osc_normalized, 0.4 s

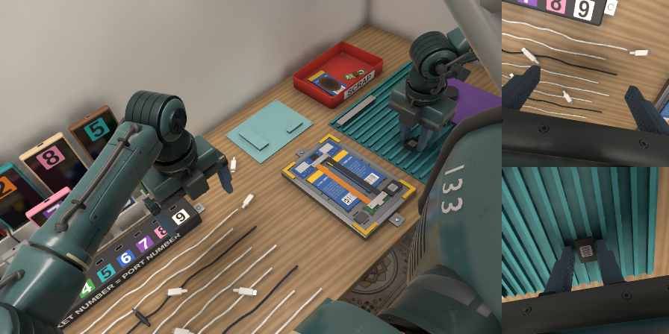R 343 -299 20, 0 0 -100, -100 0 0, 30. L 459 144 128, 0 0 -100, 0 -100 0, 110. Base. Camera 64 247 655, 57 -32 -76, -63 -76 -16

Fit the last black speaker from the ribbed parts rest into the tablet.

[0.000, 0.000, 0.000, 0.000, 0.000, 0.000, 1.00, 0.000, 0.000, 0.000, 0.000, 0.000, 0.000, -1.00, 0.000, 0.000, 0.000]
